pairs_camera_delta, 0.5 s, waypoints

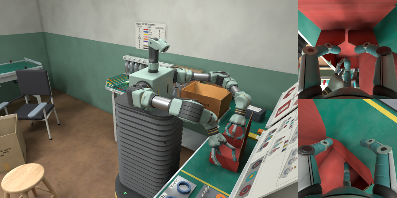R 404 330 1091, 34 93 -14, -79 36 50, 85, tips 0 -50 146, 38 22 146, -51 26 147. L 515 241 1255, -24 97 4, 97 24 0, 38, tips 0 28 133, 23 -13 132, -23 -13 132. Base. Camera 801, 1 -91 -41

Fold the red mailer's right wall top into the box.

R: position x=-6 y=+11 z=-4 rotation rx=-0.6 ry=-11.4 rz=-4.6 grip=-16 thumb thumb_x=+0 thumb_y=+3 thumb_z=+1 index index_x=+1 index_y=+0 index_z=+0 middle middle_x=+8 middle_y=-1 middle_z=+0 | L: position x=+1 y=+10 z=+5 rotation rx=+0.1 ry=-0.2 rz=+0.7 grip=+12 thumb thumb_x=+0 thumb_y=+12 thumb_z=+6 index index_x=+6 index_y=-2 index_z=+3 middle middle_x=+0 middle_y=+0 middle_z=+0 | base forward=+0 left=+0 turn_left=+0.0
